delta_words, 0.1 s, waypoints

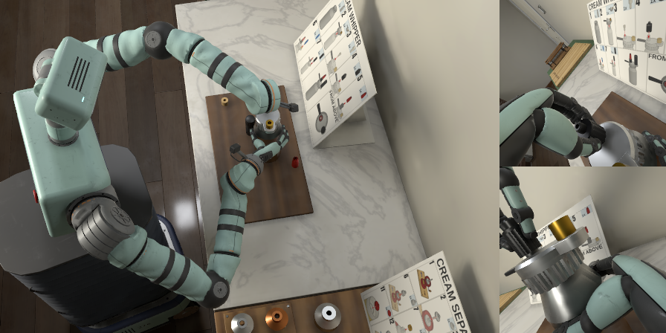R 17 1335 848, -7 24 97, 100 0 8, 75, tips 13 -5 104, 18 83 105, 4 83 106. L 14 1232 866, 1 100 2, 2 2 -100, 22, tips 13 -23 105, 20 -57 106, 5 -57 106. Base. Camera 1469, -2 88 48, 100 3 0

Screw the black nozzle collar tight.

R right 0 cw 1 close 15t499515501i499489501m500495500 L down 1 away 1 cw 2 close 17t501484495i499506498m500507497 B500499500
